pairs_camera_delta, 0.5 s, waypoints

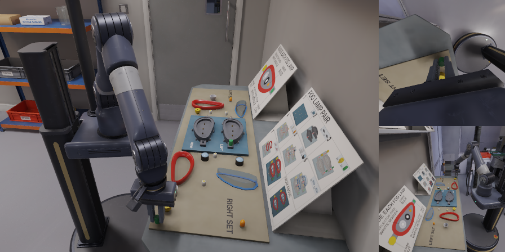R -90 255 717, 1 85 52, -99 -6 12, 14. Base. Camera 625, -1 -85 -52

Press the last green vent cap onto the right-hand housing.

position x=+31 y=-87 z=+38 rotation rx=+0.1 ry=-0.1 rz=+0.0 grip=-7 | base forward=+0 left=+0 turn_left=+0.0
